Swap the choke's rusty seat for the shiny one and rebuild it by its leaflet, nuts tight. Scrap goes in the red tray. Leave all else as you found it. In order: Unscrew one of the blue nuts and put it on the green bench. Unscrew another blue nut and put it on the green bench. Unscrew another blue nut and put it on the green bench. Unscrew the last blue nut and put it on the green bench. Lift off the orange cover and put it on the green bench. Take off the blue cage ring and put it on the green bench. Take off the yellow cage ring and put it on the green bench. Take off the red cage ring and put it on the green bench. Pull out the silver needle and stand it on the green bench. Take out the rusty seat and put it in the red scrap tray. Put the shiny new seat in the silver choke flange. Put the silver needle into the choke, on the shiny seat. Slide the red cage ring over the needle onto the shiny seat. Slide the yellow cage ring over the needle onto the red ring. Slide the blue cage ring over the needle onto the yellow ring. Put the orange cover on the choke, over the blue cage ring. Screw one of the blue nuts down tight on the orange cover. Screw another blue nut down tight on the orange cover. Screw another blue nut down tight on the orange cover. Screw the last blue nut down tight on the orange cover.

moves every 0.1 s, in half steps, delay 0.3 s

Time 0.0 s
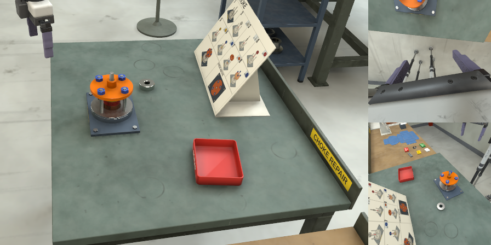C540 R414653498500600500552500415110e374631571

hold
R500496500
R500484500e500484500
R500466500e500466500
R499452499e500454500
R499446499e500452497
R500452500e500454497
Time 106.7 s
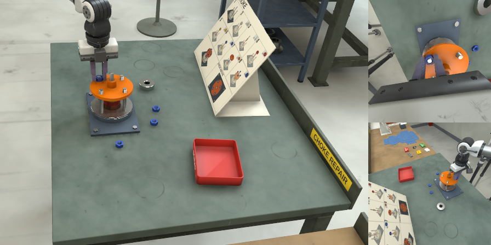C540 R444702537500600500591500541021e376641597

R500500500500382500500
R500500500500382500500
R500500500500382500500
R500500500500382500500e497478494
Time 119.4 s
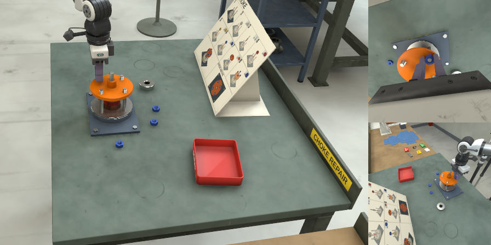C540 R444701537500600500456500590021e375635595

R500500500500380500500
R500500500500380500500
R500500500500388500510
R500500500500430500500
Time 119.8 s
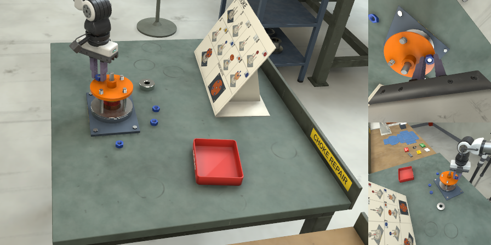C540 R444701537500600500406500535021e375631594

R500500500500474500500
hold
hold
hold
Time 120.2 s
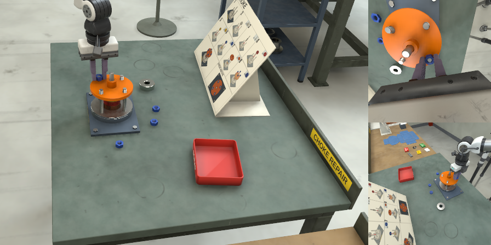C540 R444701537500600500408500462021e375624592

R500500500500508500500
R500500500500548500500
R500500500500592500500
R500500500500614500500e502540514
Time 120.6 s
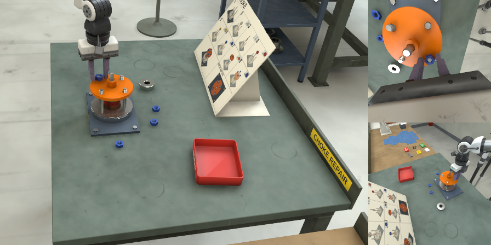C540 R444701537500600500408500462031e375624592

R500500500500618500500
R500500500500620500500
R500500500500620500500
R500500500500620500500
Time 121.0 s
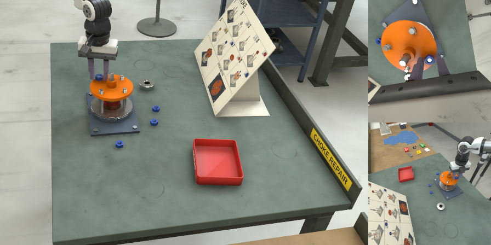C540 R444701537500600500403500526031e375631594

R500500500499620499500
R500500500499620499500
R500500500500618500500
R500500500501618499500
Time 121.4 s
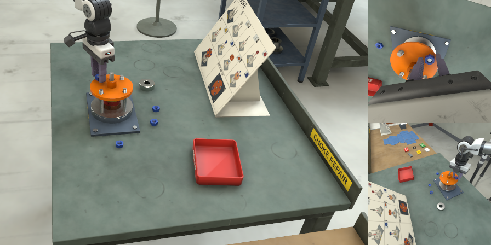C540 R444701537500600500448500586031e375635595

R500500500501620499500
R500500500500620500500e501526504
R500500500500620500500
R501502499500620500500
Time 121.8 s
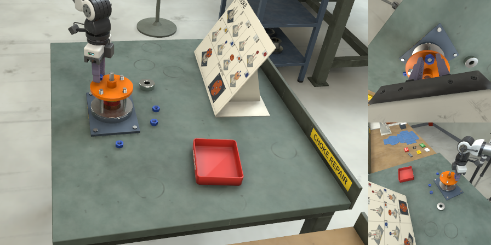C540 R444701537500600500542500591031e375641597

R500500500500620500500
R500500500500618500500
R500500500500618500500
R500500500501620499500
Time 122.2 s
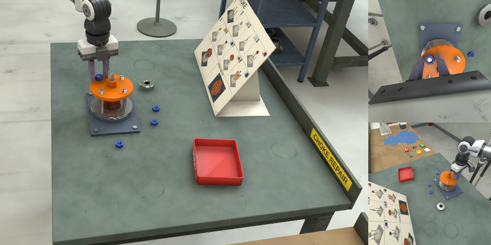C540 R444701537500600500597500525031e376646597

R500500500501620499500
R500500500500620500500e501520501
R500500500500620500500
R500500500500620500500
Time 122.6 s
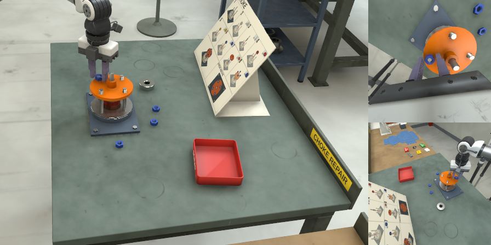C540 R444701537500600500582500442031e376649597

R500500500501610499469
R500500500500570500500
R500500500500528500500
hold
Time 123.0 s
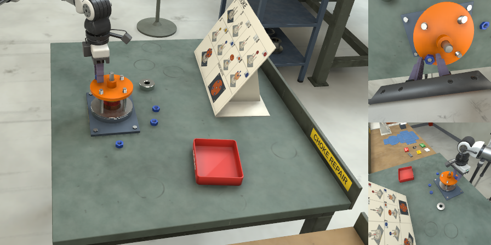C540 R444701537500600500509500400031e377653597

hold
hold
hold
hold
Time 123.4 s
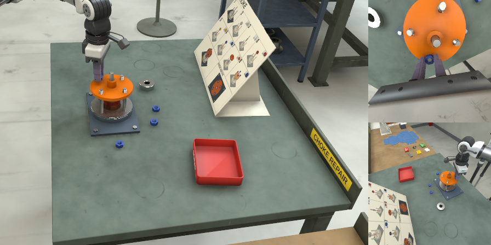C540 R444701537500600500487500401021e377653597

R500500500500450500500
R500500500500402500500
R500500500500382500500e501492499
R500500500500382500500
R500500500499380501500
R500500500499380501500
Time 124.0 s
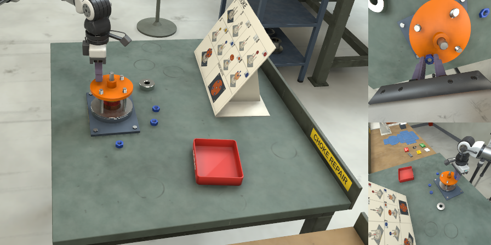C540 R444701537500600500522500402021e377651597

R500500500499380501500
R500500500499380501500
R500500500499380501500
R500500500500382500500
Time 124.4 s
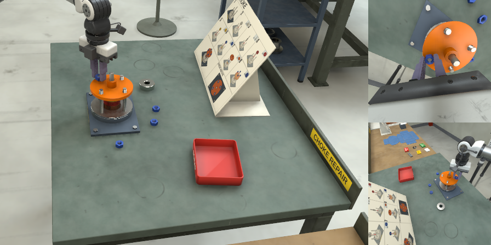C540 R444701537500600500593500463021e376648597

R500500500500382500500
R500500500499380501500
R500500500499380501500
R500500500499380501500
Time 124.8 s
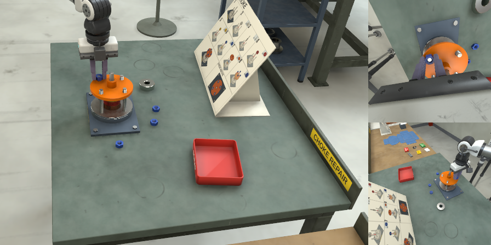C540 R444701537500600500593500538021e376645597

R500500500499380501500
R500500500500380500500e497482497
R500500500500380500500
R500500500499380501500
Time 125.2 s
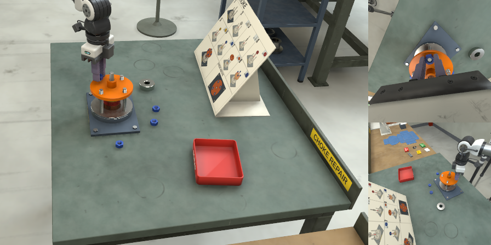C540 R444701537500600500531500595021e376640596

R500500500500380500500
R500500500500380500500
R500500500500382500500
R500500500500382500500
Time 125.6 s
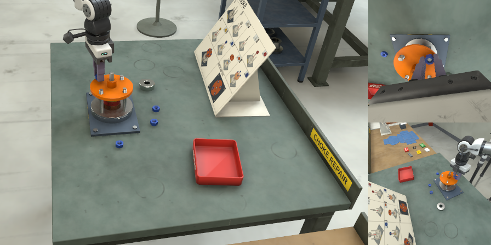C540 R444701537500600500446500584021e375635596

R500500500500380500500e498474491
R500500500500388500510
R500500500500428500500
hold
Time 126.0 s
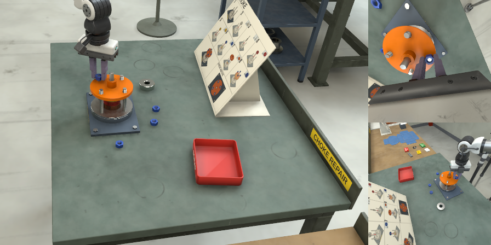C540 R444701537500600500400500503021e375627593

hold
hold
hold
R500500500500508500500
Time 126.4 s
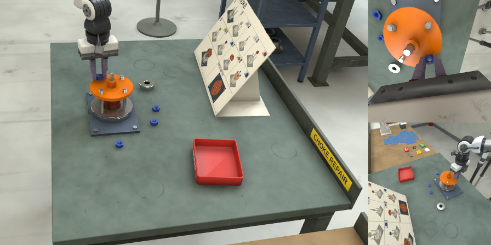C540 R444701537500600500408500461029e374625592

R500500500500548500500
R500500500500592500500
R500500500500614500500
R500500500500618500500
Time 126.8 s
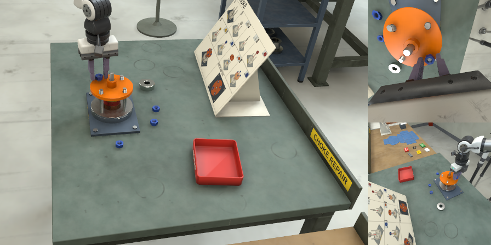C540 R444701537500600500406500466031e374626593

R500500500500620500500
R500502500500620500500
R500502500500620500500e501534510
R500500500500620500500
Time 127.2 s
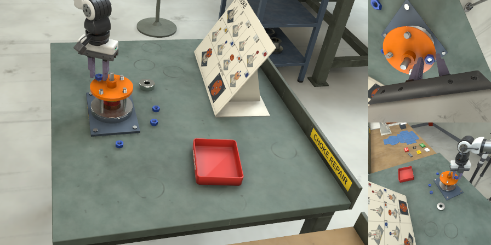C540 R444701537500600500411500546031e375632595

R500500500500620500500
R501500499500618500500
R500500500500618500500
R500500500499620499500
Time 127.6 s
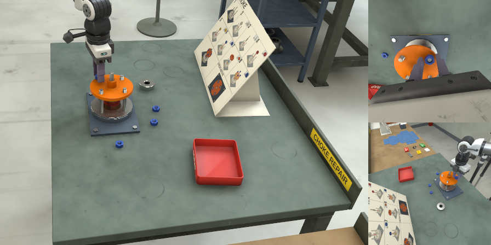C540 R444701537500600500468500595031e375637596

R500500500499620499500
R500500500500620500500
R500500500501620499500
R500500500501620499500e504526502
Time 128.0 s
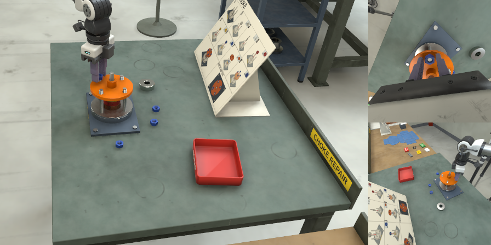C540 R444701537500600500552500586031e376642597

R500500500500618500500
R500500500500618500500
R500502500500620500500
R500500500500620500500
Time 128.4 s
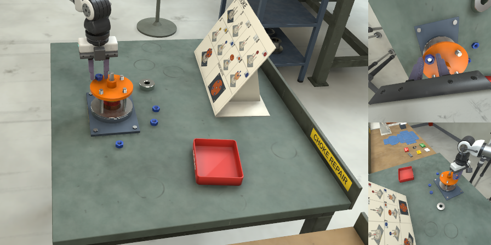C540 R444701537500600500600500504031e376648597

R500500500501620499500
R500500500501620499500
R500500500500618500500
R500500500500610500469
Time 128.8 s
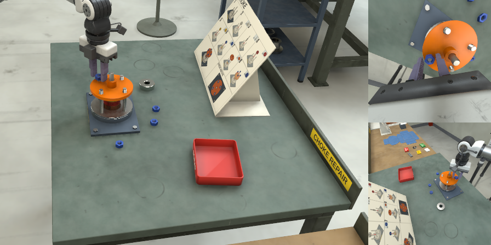C540 R444701537500600500568500426031e377651597

R500500500500572500500
hold
hold
hold
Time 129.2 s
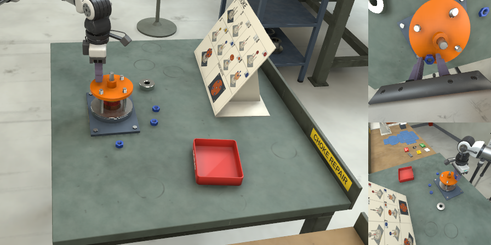C540 R444701537500600500493500400031e377653597

hold
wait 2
R500500500500452500500e501500499
R500500500500404500500
R500500500500382500500
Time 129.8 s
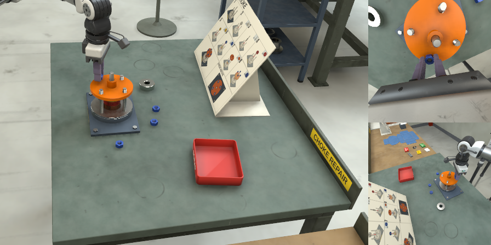C540 R444701537500600500488500401021e377653597

R500500500500382500500
R500500500500382500500
R500500500499380501500e501492499
R500500500499380501500
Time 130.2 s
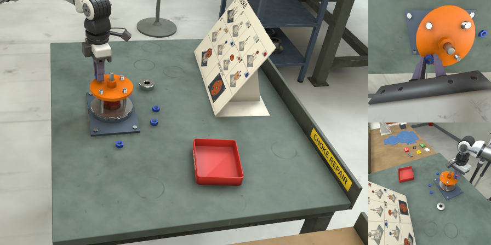C540 R444701537500600500561500420021e377650597

R500500500499380501500
R500500500500380500500
R500500500500380500500
R500500500499382501500
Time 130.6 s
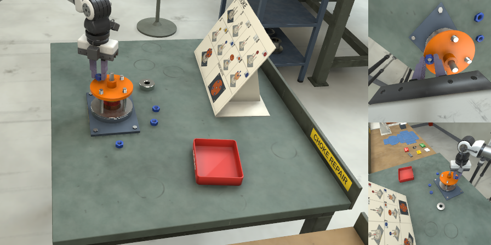C540 R444701537500600500600500495021e376648597

R500500500499382501500
R500500500500380500500
R500500500500380500500
R500500500499380501500
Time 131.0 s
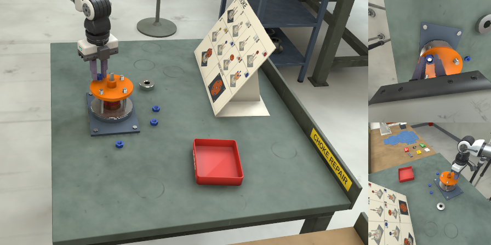C540 R444701537500600500576500565021e376644597

R500500500499380501500
R500500500500380500500
R500500500500382500500
R500500500500382500500
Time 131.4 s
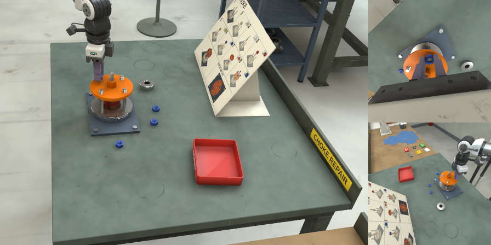C540 R444700537500600500487500599021e375638596

R500498500500380500500
R500498500500380500500
R500496500500380500500
R500496500500380500500e495474491
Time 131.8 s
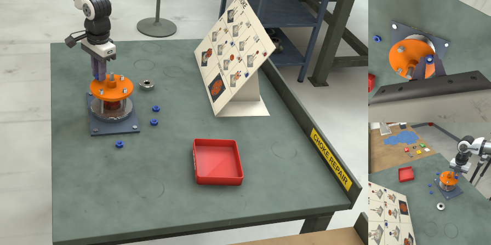C540 R444700537500600500423500563021e375633595

R500496500500390500500
R500498500499430501500
R500498500500472500500
hold
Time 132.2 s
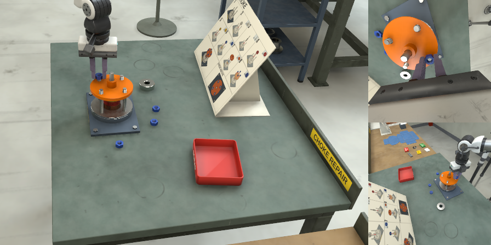C540 R444700537500600500402500481021e375627593

hold
R501478507500516500500
R505460520500536500500
R511466547500568500500
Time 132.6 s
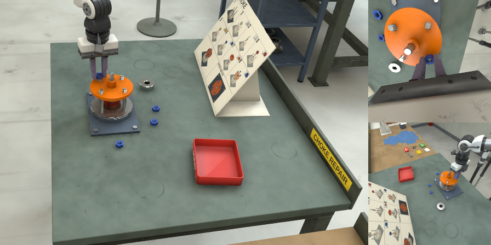C540 R444700537500600500408500461021e374624592

R514488571500596500500
R515504584500610500500
R516514583500614500500
R517526577500616500500
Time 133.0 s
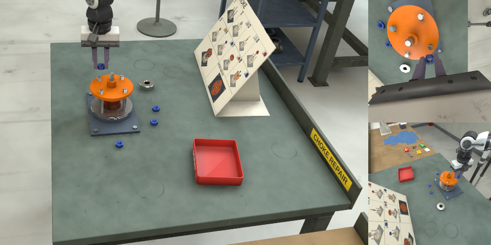C540 R446694544500600500400500496021e372625593

R514540571501616499500
R511558566501614499500
R510572556501612499500
R510588543501606499500
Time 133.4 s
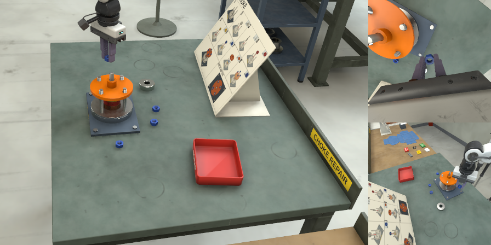C540 R449698561499600500430500571021e367635598

R506598530500594500500
R504590516500572500500
R501572507501550499500
R501550501501530499500e501534501
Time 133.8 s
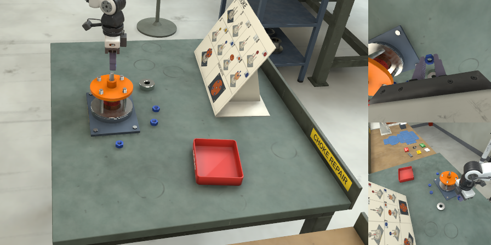C540 R451714572500600500501500600021e366647601

R500532500500514500515
R499516499
hold
hold
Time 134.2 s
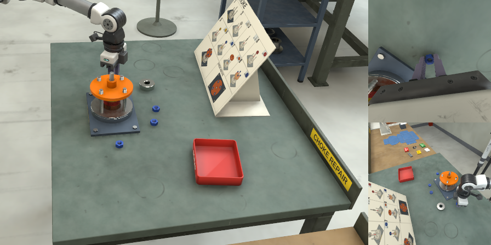C540 R452729573500600500533500594021e366657601

hold
hold
hold
hold
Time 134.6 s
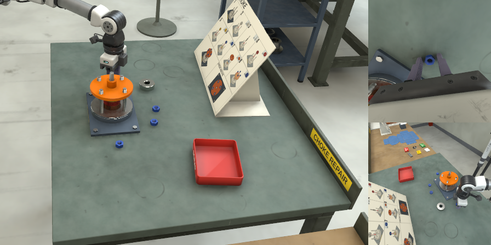C540 R451729573500600500533500594036e366657601

R500478500500504500500
R501450499500510500512
R502420496500520500500
R500402492500532500500
R501392480500542500500
R503392470500548500500
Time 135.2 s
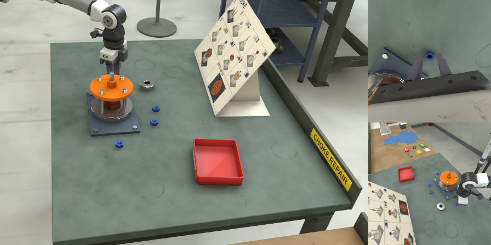C540 R452722573500600500538500592036e366655601

R505398455500558500500
R505408438500566500500
R508424420499572501500
R510442407499576501500
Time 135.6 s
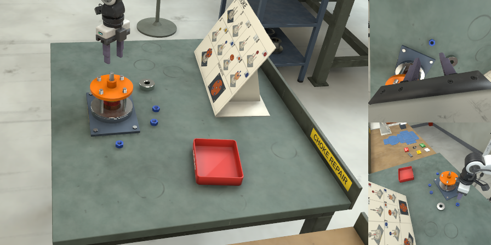C540 R452700568500600500565499576048e366644600

R510466398500574500500
R509484397500570500500
R507496410500562500500
R506506429500550500500
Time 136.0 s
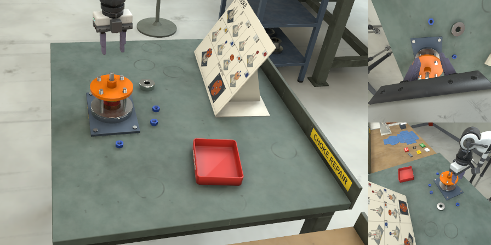C540 R454684547500600500597500525048e377637595

R505514452500534500500
R503516470500522500500
R500512489
hold
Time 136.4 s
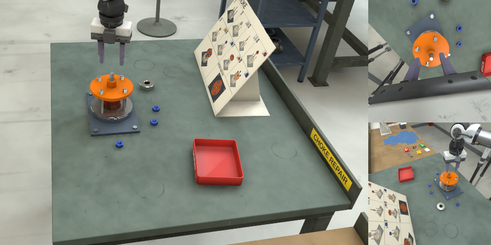C540 R455685533500600500599500490048e385637591

hold
R500500500
hold
hold
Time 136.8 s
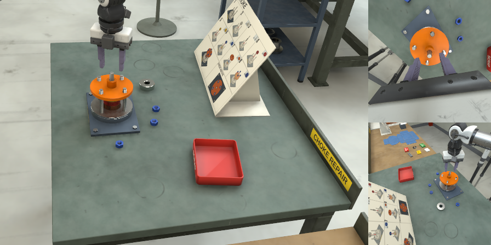C540 R455687530500600500599500484048e387638590

R500524500500502500500
R497548500
R497560500
R500558500
R500548500
R500534500e504526502
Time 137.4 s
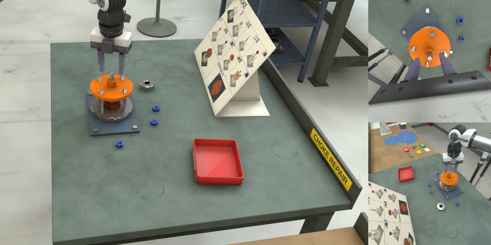C540 R455693530500600500598500483048e387642591

R500516500e501518501
Re500504500
R500500500
R500498500500500500460
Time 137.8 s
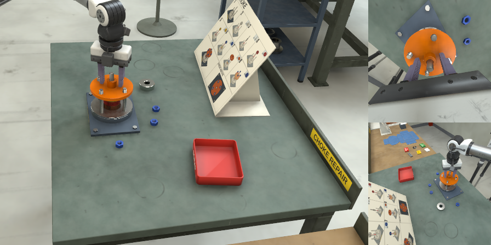C540 R455702530500600500599500483048e388646592

R500500500500500500460
R500500500500500500460
R500500500500500500460
R500500500500500500472
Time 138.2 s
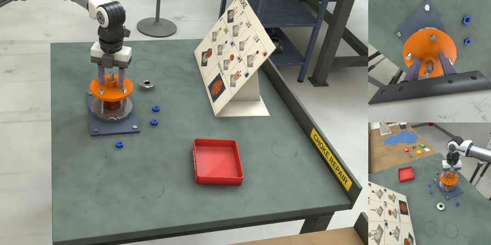C540 R455702530500600500598500483048e388647592

hold
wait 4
R500476500
R500448500
R500418500
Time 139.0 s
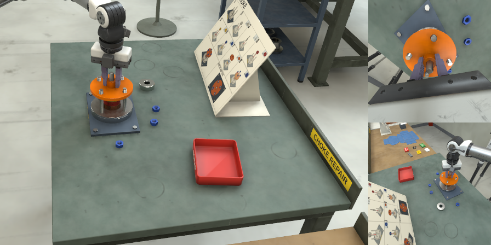C540 R455702530500600500598500483028e388647592

R500398497
R510396488
R525408471
R549442444
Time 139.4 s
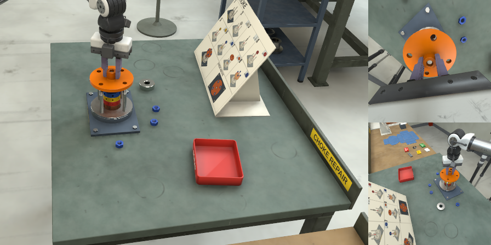C540 R455692530500600500598500483028e388643591

R568476421
R577500407
R577512407
R576526411
